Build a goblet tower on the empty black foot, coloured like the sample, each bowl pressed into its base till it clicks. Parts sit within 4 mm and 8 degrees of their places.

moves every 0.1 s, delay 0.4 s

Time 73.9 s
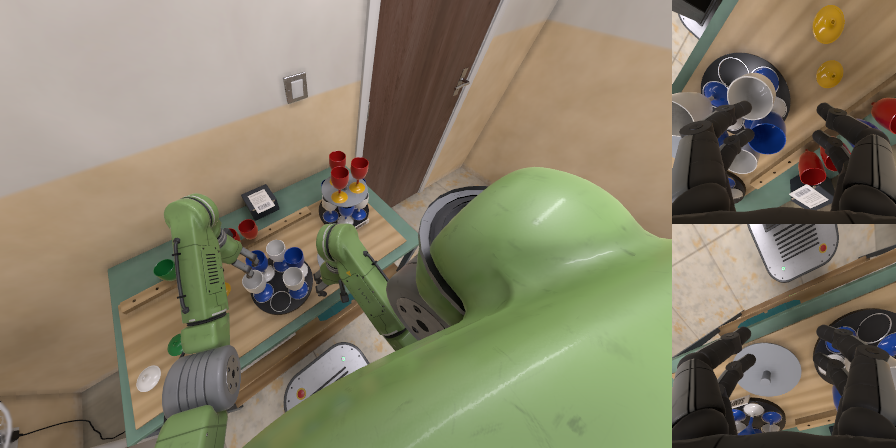C555 R503662311500600500403500477073t518456646i518545646m482544646r482456647e550622254 L426653322500600499402500522072t518544646i518456647m482456646r482544647e446616250

L462507525501517501500
L463507525501517500500
L465506524502516500500
L470506520502514501500
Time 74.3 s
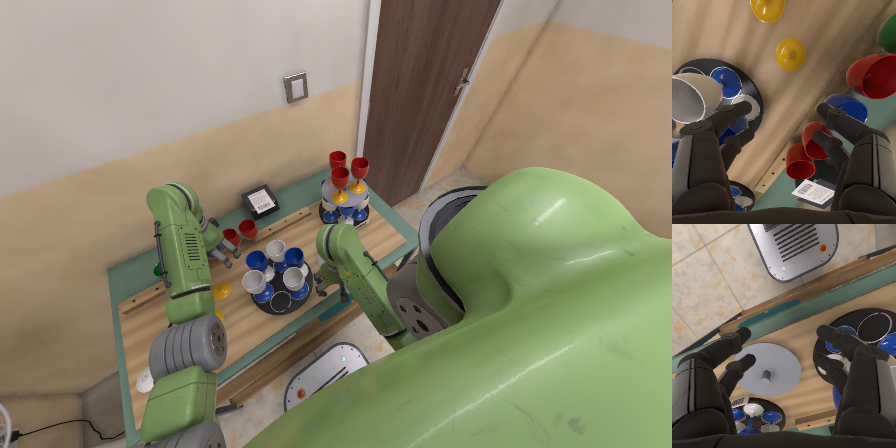C555 R503662311500600500403500477073t518456646i518545646m482544646r482456647e550622253 L408656335500600499414501551072t518544646i518456647m482456646r482544647e435611265

L480508513502509501500
L490510506501505501500
L497509501
L500506500
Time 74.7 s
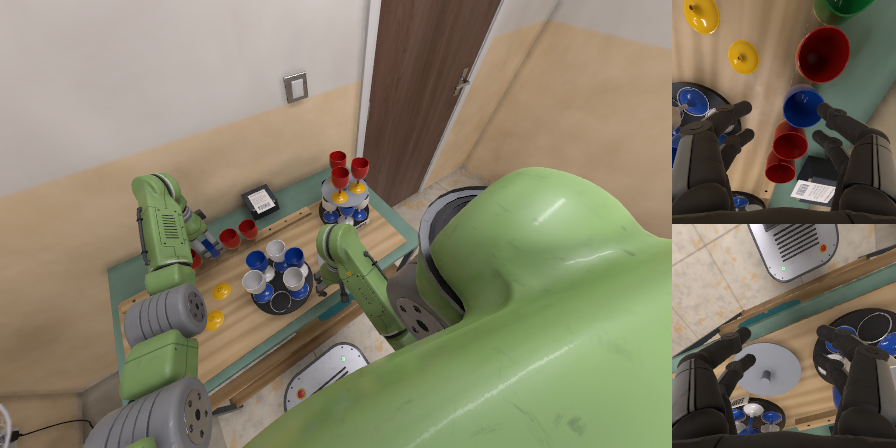C555 R503662311500600500403500477073t518456646i518545646m482544646r482456647e551622253 L393659345500600499428501570072t518544646i518456647m482456646r482544647e426602276

Le501485499
Le500484499
hold
hold
